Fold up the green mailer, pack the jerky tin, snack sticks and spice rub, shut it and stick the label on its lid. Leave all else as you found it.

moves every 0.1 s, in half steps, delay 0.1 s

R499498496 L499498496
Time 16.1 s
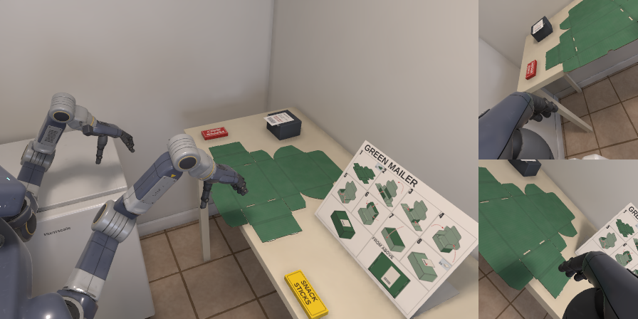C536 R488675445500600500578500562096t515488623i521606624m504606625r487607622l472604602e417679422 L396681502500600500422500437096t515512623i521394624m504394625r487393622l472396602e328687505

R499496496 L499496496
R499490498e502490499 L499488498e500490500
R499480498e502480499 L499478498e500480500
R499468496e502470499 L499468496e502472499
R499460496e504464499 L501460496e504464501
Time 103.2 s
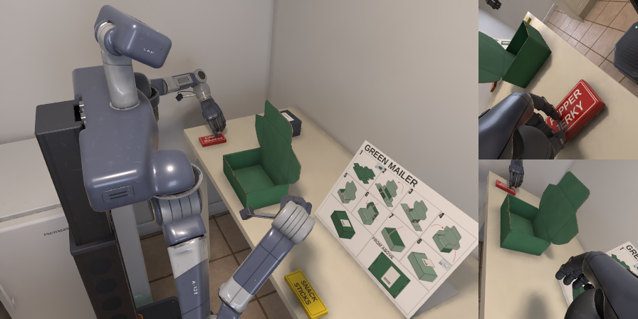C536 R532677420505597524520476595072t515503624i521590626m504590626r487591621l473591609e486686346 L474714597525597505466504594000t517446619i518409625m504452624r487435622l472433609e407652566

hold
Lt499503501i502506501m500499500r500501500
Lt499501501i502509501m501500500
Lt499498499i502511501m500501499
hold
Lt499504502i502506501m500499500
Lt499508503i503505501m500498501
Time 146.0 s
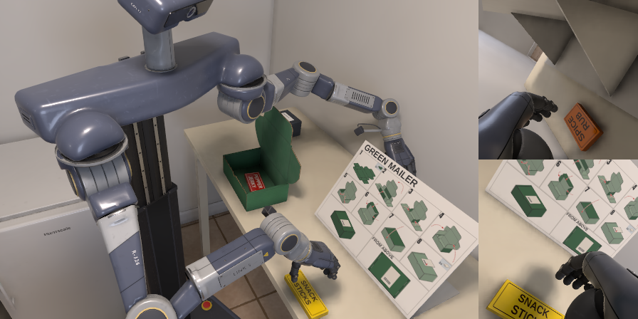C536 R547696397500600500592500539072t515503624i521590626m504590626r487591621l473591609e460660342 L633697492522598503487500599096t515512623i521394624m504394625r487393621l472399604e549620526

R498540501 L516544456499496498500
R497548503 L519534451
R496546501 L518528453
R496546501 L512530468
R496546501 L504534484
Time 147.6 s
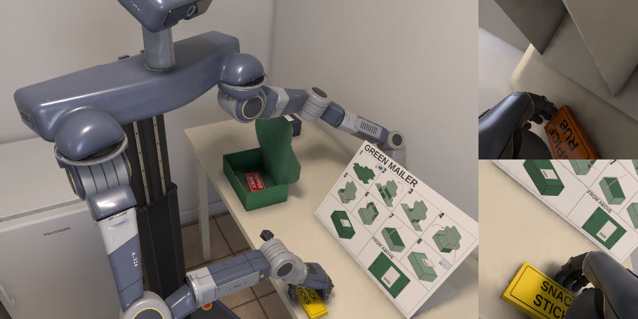C536 R547718397500600500592500539061t515510624i521586626m504585626r487585621l474582611e455667347 L639718480522597503486500599086t515503624i521404625m504400625r487399621l473407608e557636512

Rt500504500i500496500m500495500r500495500l499508498 Lm500505500r500505500l500505501
Rt500504500i500495500m500494500r500495500 Lm500505501r500505500l500505500
Rt500504500i500495500m500494500r500495500 Lm500501501r500505500
Rt500499500i500495500m500499500r500499500 Lt500490501i500506501m500501500r500506500l499496499
Ri500495500r500501500 Lt500483501i500510501m500503499
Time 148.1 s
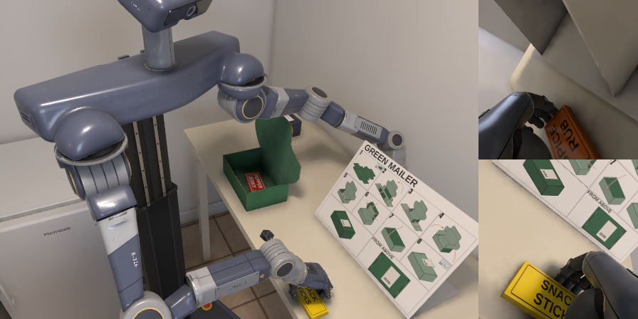C536 R547718397500600500592500539050t516514624i521579626m504578626r487578622l473590609e455667347 L639718479522597503486500599083t515503624i521404625m504406626r488407621l473415609e557636512

Rt500503500i500499500m500498499r500499500 Lt500478501i500512501m500505499
Rt500512499i500496499m500495499 Lr500503500
Rt501519498i500494499m500494499 Lt500479501i500512501m500506500
Rt501519497i500492499r500498500
Ri500491499m501493499r500497500
hold
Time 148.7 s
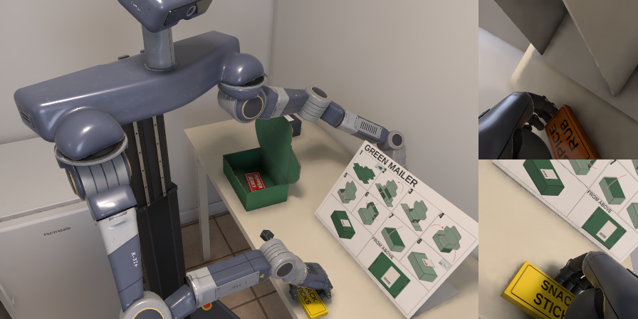C536 R547718397500600500592500539047t516515624i521577625m504577626r487578622l473590609e455667347 L639718479522597503486500599080t515501624i521405625m504406625r487411621l472410609e557636512

Rt500517497
Rm500493498r500497499
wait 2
R496498499 L496496499
L494496500
R496498499
hold
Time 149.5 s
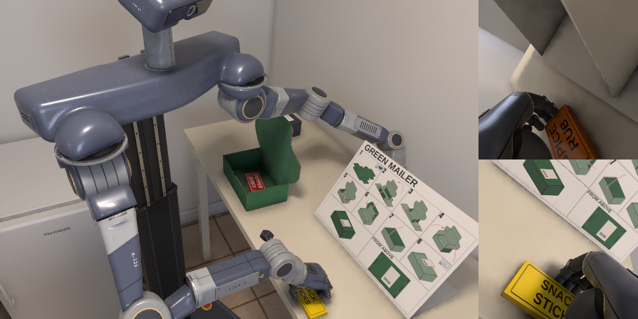C536 R547718397500600500592500539047t516515624i521577625m504577626r487577621l473590609e455667347 L638718479522597503486500599080t515501624i522405625m504406625r487411621l472410609e557635513

hold
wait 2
Le498512499
Le493526496
Le490532495
Lt502480500i498513501r501503500e491532490
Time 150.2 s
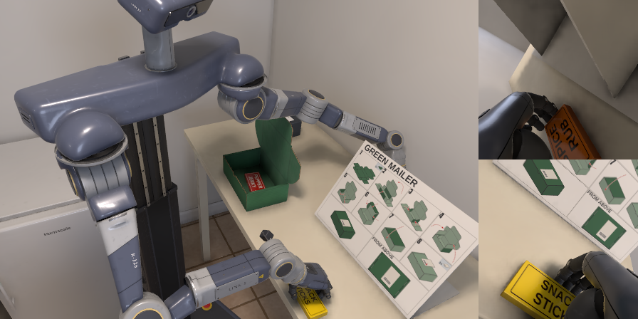C536 R546717397500600500592500539047t516515624i521577625m504577625r487577621l473590609e455668347 L638717479522597503486500599080t515501624i522405625m504406625r487411621l472410609e556638513

Rt499518497 Le490532488
Le492530488
L497498497e494530485
Le494532481
R502500501 Lt499480501e494532481
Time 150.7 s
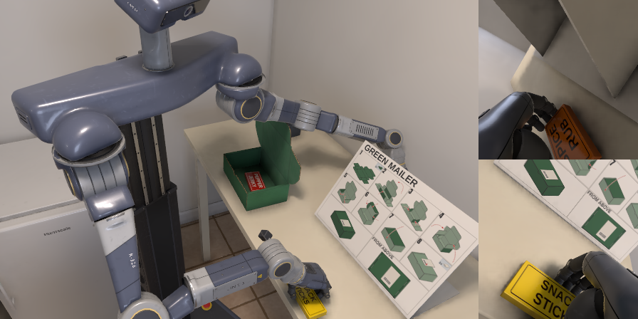C536 R546717397500600500592500539047t516515624i521577625m504577625r487577621l473590609e455667347 L638717479523597503486500599080t516501624i520405625m504406625r487412621l472410609e553646511

Le494526481
Le494526479
Le496524478
L494496500e499522475
R496480499e508488491 L496480499e499514482
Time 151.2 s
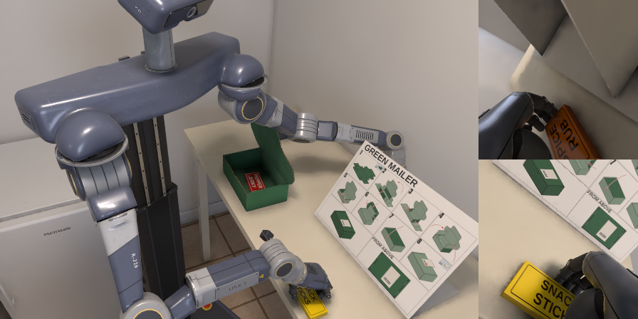C536 R546718397500600500592500539047t516515624i521577625m504577625r487577621l473590609e455668347 L638717479522597503486500599080t515501624i520406625m504406625r487413621l472410609e551654506

R498456501 L496458501e498504499
R498442501 L492448515e492496515
R496440501 L482450532e486494525
R496438501 L474450547
R496440501 L470448556500502500500i500512501r501500500
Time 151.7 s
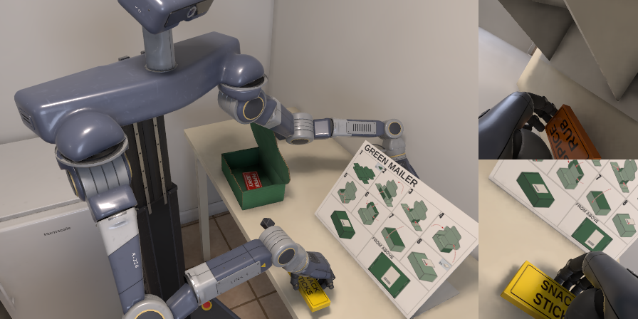C536 R546705397500600500592500539047t516515624i521577625m504577625r487577621l473590609e457664344 L636707484522597503486500599080t515501624i520406625m504406625r487413621l472410609e549656507

R498440499 L474432549
R498440499 L482412530499502498500
R497438497502510499500 L487396506502504491500e493478527
R494440493501520498500 L489386484505506482500e490482524
R494444487503528497500t498518497r501498500 L494388464508508477500e498486513
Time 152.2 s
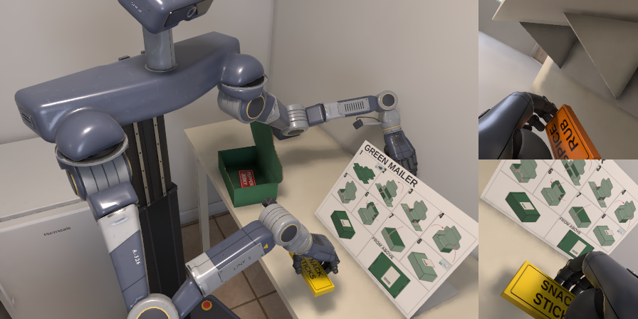C536 R546689397501600501594499534047t516515624i521577625m504577625r487577621l473590609e461659341 L632685492528596504488500599080t515501624i521405625m504406625r488412621l472410609e544652516

R496450485503532495500 L504392449507506475500e510482505
R499454484503532495500 L513400436511504480500e529470498
R502452487505532496500 L518406426515500487500e545454489
R506450492505532496500 L520404426520496496500e562430482
R508446498503532497500 L517400435523490506500
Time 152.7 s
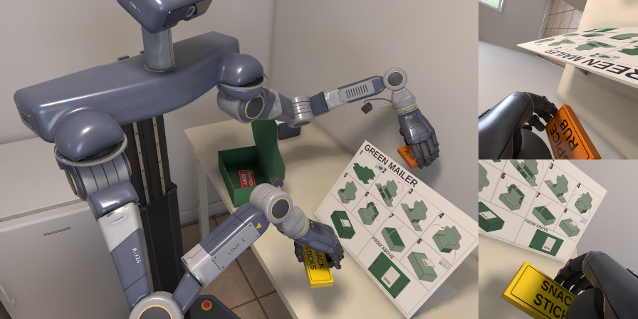C536 R547675393505600504600495505047t515515624i521577625m504577625r488577622l473590609e463657341 L635657476544589513491490599080t515501624i521405625m504406625r488412621l472410609e549645517

R504458501503522497500 L507426459517490508500
L499466484
hold
hold
Rt501518497
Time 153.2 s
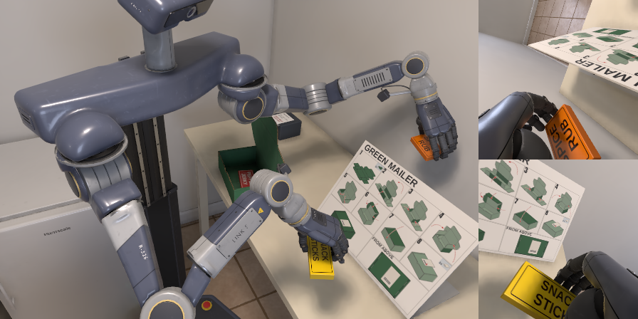C536 R548669393507600505599493492047t515515624i521577625m504577625r488577622l473590609e469654342 L637644469539589524486480597080t515501624i521405625m504406625r488412621l472410609e559632513

L496498499
hold
R497500497e501492496
hold
hold
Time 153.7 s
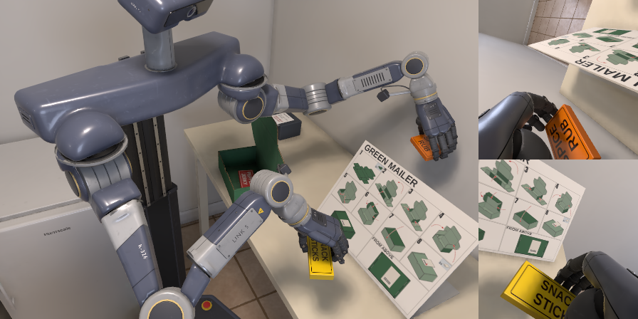C536 R548669393507600505599493492047t515515624i521577625m504577625r488577622l473590609e468654342 L637645469539589524486480597080t515501624i521405625m504406625r488412621l472410609e559632513

hold
Le499492504
Le495474518
Le490454530
Le490444530
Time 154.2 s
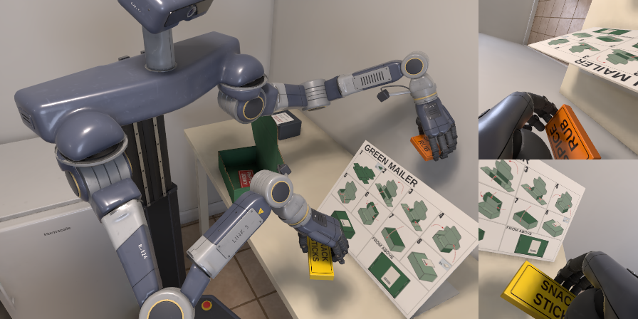C536 R548669393507600505599493492047t515515624i521577625m504577625r488577622l473590609e468653341 L637645469539589524486480597080t515501624i521405625m504406625r488412621l472410609e558629515

Le489444526
Le490440522
Le487436520
Le487436514
Le490438507
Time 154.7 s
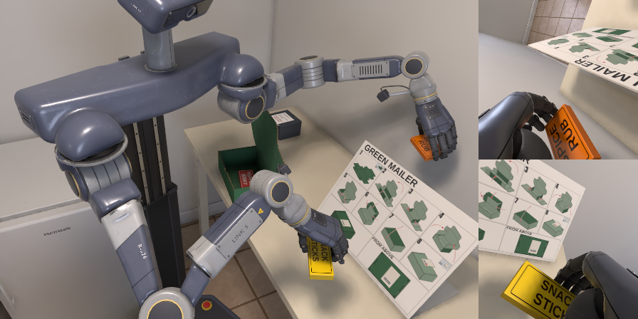C536 R548669393507600505599493492047t515515624i521577625m504577625r488577622l473590609e468654341 L637645469539589524486479597080t515501624i521405625m504406625r488412621l472410609e554613522

Le492448502
hold
hold
hold
hold
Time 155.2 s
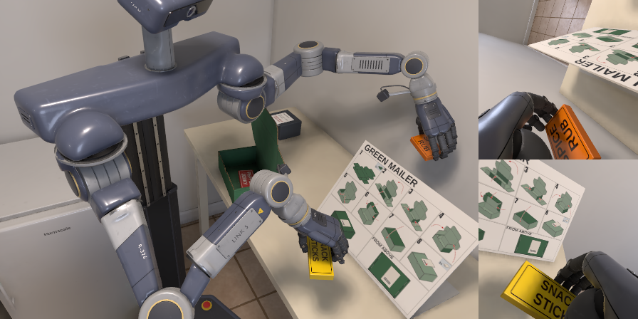C536 R548669393507600505599493492047t515515624i521577625m504577625r488577622l473590609e468653341 L637645469539589524486480597080t515501624i521405625m504406625r488412621l472410609e552603524

hold
B499499504
B497498511
B495496520
B494495527
B492493535
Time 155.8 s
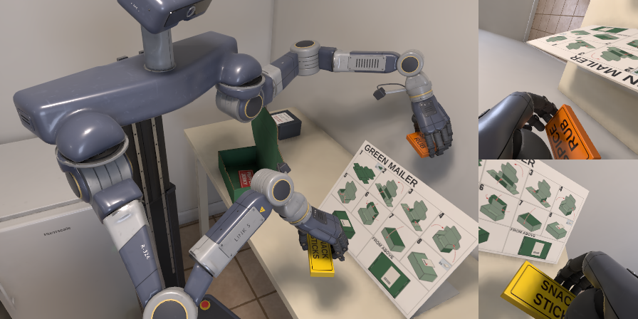C536 R549669396507600505600493495047t515515624i521577625m504577625r488577622l473590609e470653342 L635645475538589525483480596080t515501624i521405625m504406625r488412621l472410609e548603527

B490492542
B488490549
B487489556
B486487562
B485486567
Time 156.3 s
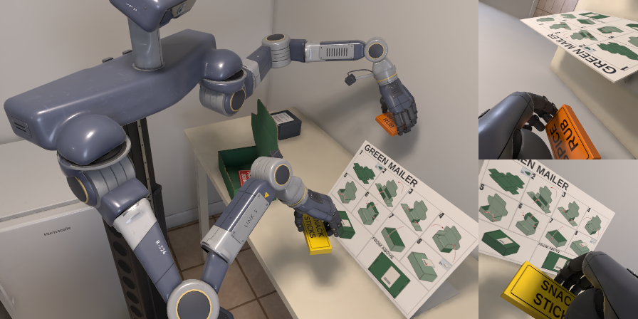C536 R548669413506600506599493512047t515515624i521577625m504577625r488577622l473590609e480653347 L620645506534589531467480592080t515501624i521405625m504406625r488412621l472410609e525603542

Lt501481500r501501501 B484486571
B483485575
Rt502518498r499497500 B483484578
B482483580
R497498497 B482483581
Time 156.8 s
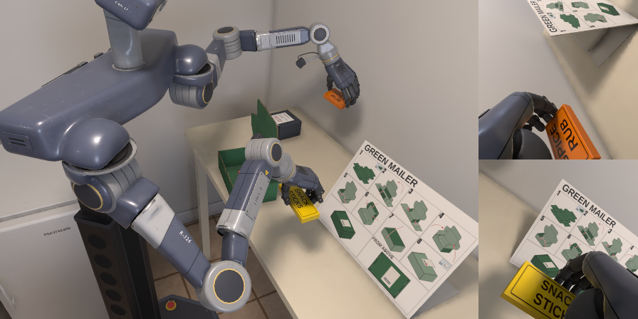C536 R541669440504600508592493539047t516515624i521577625m504577625r488577622l473590609e493653357 L584645549524589539443480580080t515501624i521405625m504406625r488413622l472410609e484603558

B482483582
Rt499518497 B482483582
B481484581
B482484580
B483484577
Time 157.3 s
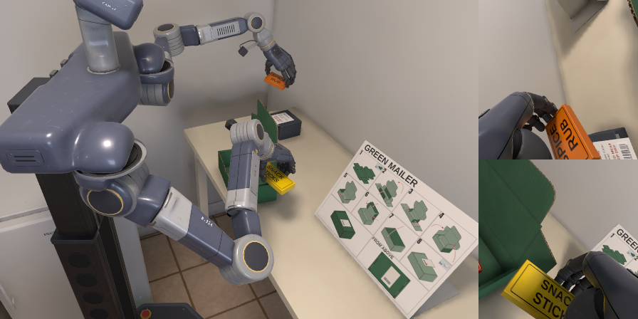C536 R524669466502600508576493565047t517515625i521577625m504577625r487576622l473590609e504653373 L532645583511589545422480559080t515501624i521405625m504406625r488413622l472410609e434603561

B484485573
B484486569
B485487565
B487488559
B488490553
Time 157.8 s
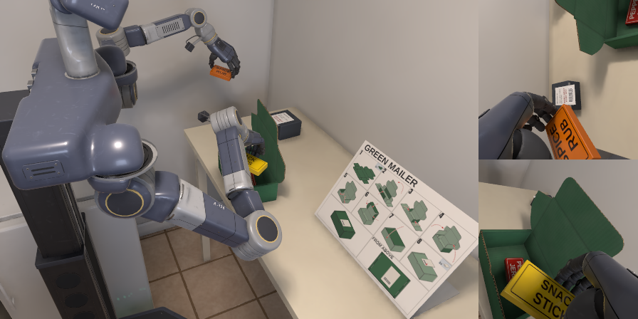C536 R503669485499600509555493583047t517515625i521577625m504577625r487576622l473590609e509653389 L479645599498589546409480535080t515501624i521405625m504406625r488413622l472410609e391603551

Rt498518497r501497499 B489491547
B491492540
B493493532
B494495524
B496497516
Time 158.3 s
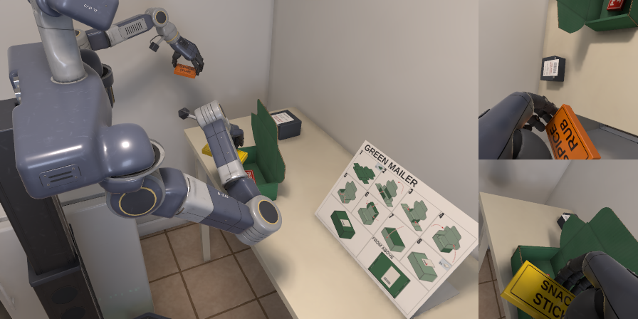C536 R488669493498600508540493591047t516515625i521577625m504577625r488577621l473590609e510653400 L445645602490589545404480519080t515501624i521405625m504406625r488413622l472410609e366603539

B498499508
hold
hold
hold
hold
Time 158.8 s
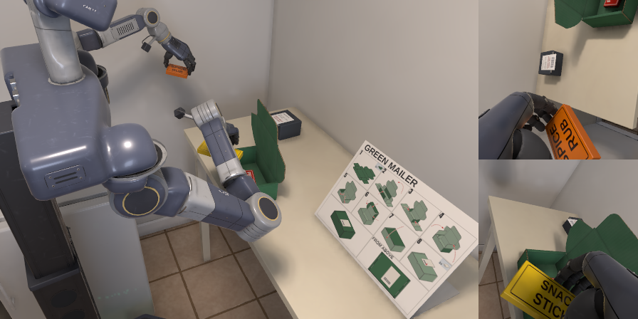C536 R485669494498600508538493592047t516515625i521577625m504577625r488577621l473590609e510653402 L439645602489589545403480516080t515501624i521405625m504406625r488413622l472410609e362603537

hold
hold
hold
hold
R516514514498520501500 L530520473494518500500
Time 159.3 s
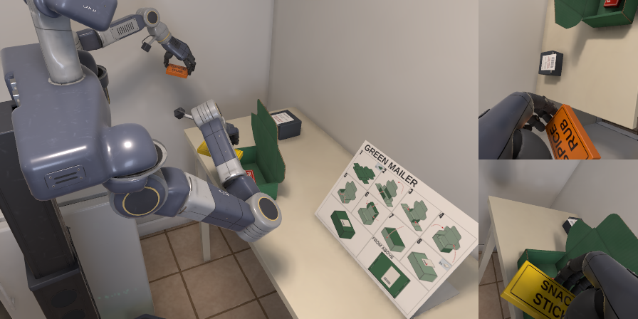C536 R485669494498600508538493592047t516515625i521577625m504577625r488577621l473590609e510653402 L439645602489589545403480516080t515501624i521405625m504406625r488413622l472410609e362603537

R536530531496540501500 L558540450487538498500
R543536540496548501500 L571548444485546498500e546540524
R543536540496550499500 L572550446485544498500e552536523
R542534538496550499500 L571550442484544496500e561536524
R542532536496548501500 L569548443484544496500e566538521
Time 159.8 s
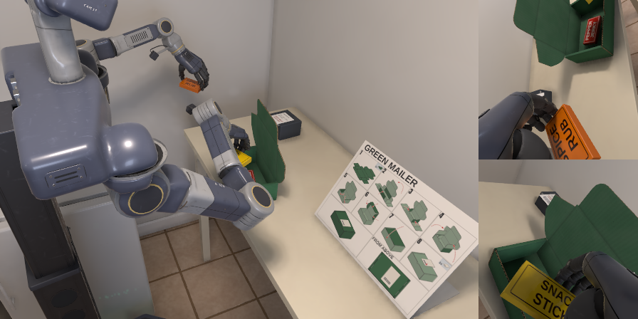C536 R495678503499600505569497572047t516515625i521577625m504577625r488577621l473590609e506653411 L456657589505594535415485551080t515501624i521405625m504406625r488413622l472410609e371611541

R542532536496548499500 L569546443485544498500e576538518
R542534538498548499500 L571546442485544498500e583536514
R542536538498548499500 L571548444484544496500e590532510
R540532537496544499500 L566546448484542496500e593524505
R523518521498528501500 L540528466491526498500e563516501
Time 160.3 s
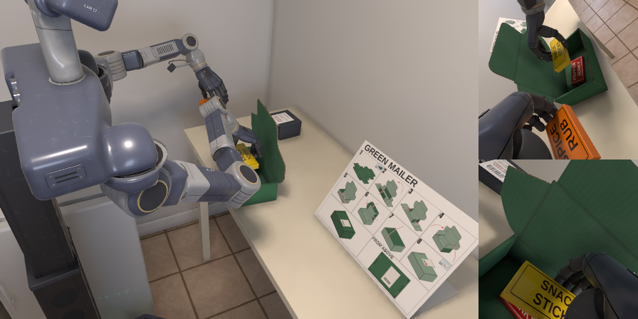C536 R507688514500600500594500534047t516515625i521577625m504577625r488577621l473590609e499649426 L476670574518597515443498582080t515501624i521405625m504406625r488413622l472410609e390621546

hold
L496496495
hold
R499498496
hold
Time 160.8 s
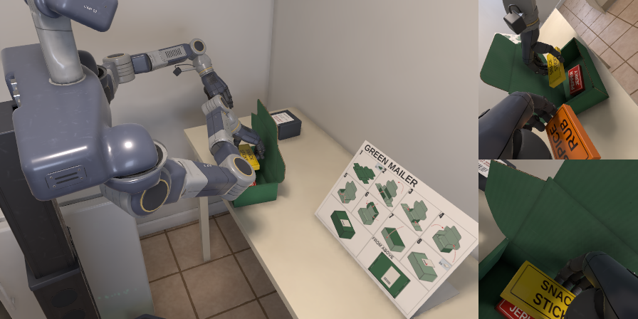C536 R508689516500600500596500526047t516515625i521577625m504577625r488577621l473590609e496647431 L479673571520597511450500586080t515501624i521405625m504406625r488413622l472410609e397623546

hold
L500498500
hold
hold
hold
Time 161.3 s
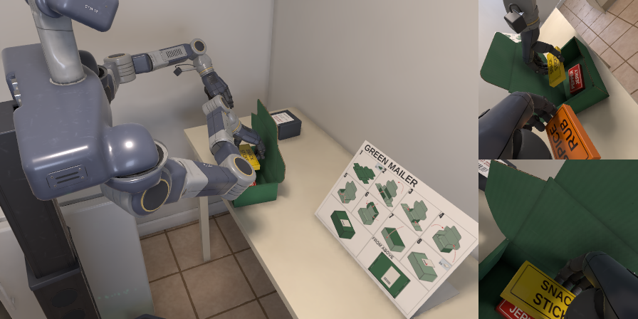C536 R509689516500600500596500526047t516515625i521577625m504577625r488577621l473590609e496647431 L480673572519597511450500586080t515501624i521405625m504406625r488413622l472410609e398623546

L499498496
R499518498
R500556500
R500582500
R502588499
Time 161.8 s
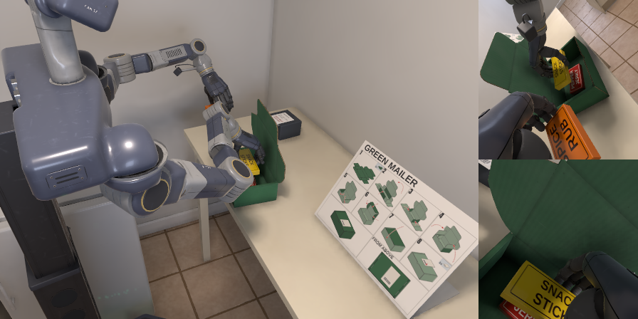C536 R509698517499600500596501527047t516515625i521577625m504577625r488577621l473590609e494649431 L480673572519597511450500586080t515501624i521405625m504406625r488413622l472410609e398623546

R502572499m501494499r500498500e481512507
R499548498e487504506
R499526496t499509499i500496500m500497500r500499500
R499510496t501500500i500499500m499500500r500499500
Rt500498500i500501500m499501500r500501500l500501499
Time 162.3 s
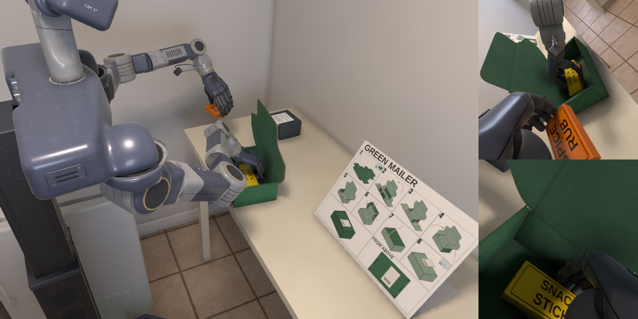C536 R509712517500600500596500526048t516515625i521577626m504577626r488577622l473590609e490653431 L479673572519597511450500586080t515501624i521405625m504406625r488413622l472410609e398623546

Rt500497500i500503500m500503500r500503500l500503499
Rt500497500i500504500m500504500r500504500l500504498
Rt500493500i500508500m500508500r500509500l500507497
Rt500495500i500507500l499506498
Rl499504499
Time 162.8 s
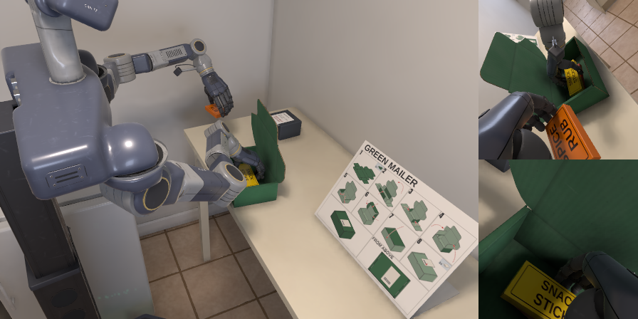C536 R509712517500600500596500526060t516508625i521584626m504584626r488584622l473592608e490653431 L480673572519597511450500586080t515501624i521405625m504406625r488413622l472410609e398623546

Rt499499500l499500500
Rl500496502
Rl500496502
Rl500497501
hold
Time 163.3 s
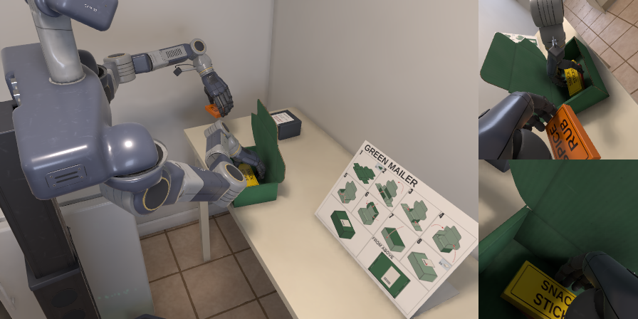C536 R509712517500600500596500526065t515506625i521587626m503586626r488587622l472591609e490653431 L479673572519597511450500586080t515501624i521405625m504406625r488413622l472410609e398623546

hold
hold
hold
R497496497
hold
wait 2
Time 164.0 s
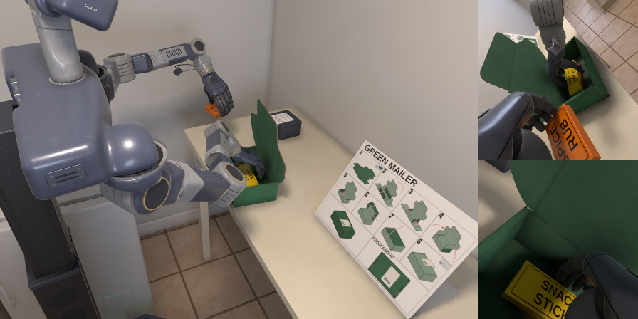C536 R509712517500600500596500527065t515506625i521587626m503586626r488587622l473587610e490653431 L479673572519597511450500586080t515501624i521405625m504406625r488413622l472410609e398623546

R499452496
R499408496
R498390492501500498500
R493396481501498498500t500502500i500497500m501495500r500496500l499499499e530472496 L501498489
R481416456506490492500t500510500i500489500m501488500r500488500l499491499 L517502464500504500500t502481500i498513500m500507500r500501500
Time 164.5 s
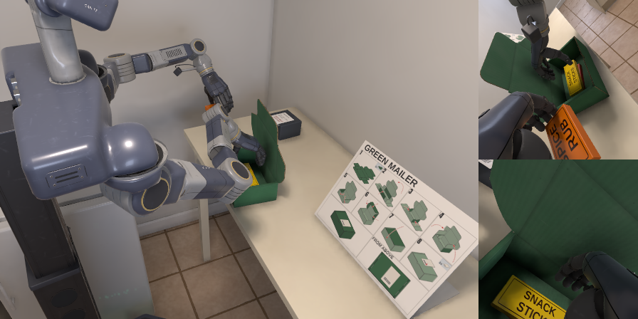C536 R509694516501600501596499527065t515506625i521587626m503586626r488587622l473587610e494649430 L480673572519597511450500586080t515501624i521405625m504406625r488413622l472410609e398623546

R469440430511484487500m500488500r500488500 L534508436502510499500
R472454410516480483500t500510500i500490500m500494500r500495500 L540510416502512499500e512510499
R481452397517480480500t500498499i500498499m500499499r500496500l500499499 L540514407502512499500e512514497
R494450393515482479500t500504499i500496499m500497499r500498500l500498500 L538516406499512498500e518516497
R508450396513484480500t500503500i500499500m500498500 L536518407499512498500e522518496
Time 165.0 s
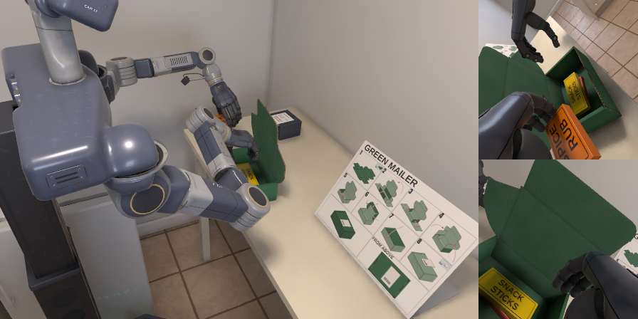C536 R504677496515598515589480540045t515515624i521575625m504575625r488575622l472578609e504655412 L489676553521597511458499591080t517501624i520406625m504407625r487413622l472410609e399625545

R526452403512488478500t500505500 L536522408500512500500t499480501i500512501m500506500e530514496
R543454411510492476500t500503500i500499500m500499500 L539526410500514500500e538514493
R560454418506498477500i500499500m500500499 L544528413500514500500e547516491
R570456426504504478500i501500500 L549530415498514501500e554518487
R580458438502510477500i500501500m500501500 L555534424498514501500e568516483
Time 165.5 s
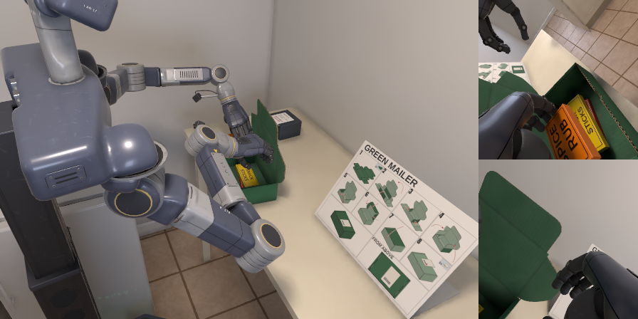C536 R516664472534591526580458543038t515520624i521573625m504573625r488574622l472576609e511658385 L501684529522597508469499595080t516501624i521405625m504406626r487413622l472410609e407629544

R585460447500514477500e513476444 L560536433500514500500e576516476
R559472466500512485500e509480466 L543524454500510500500e557512480
R523488485500506494500 L517508480e526502490
Le508500498
hold
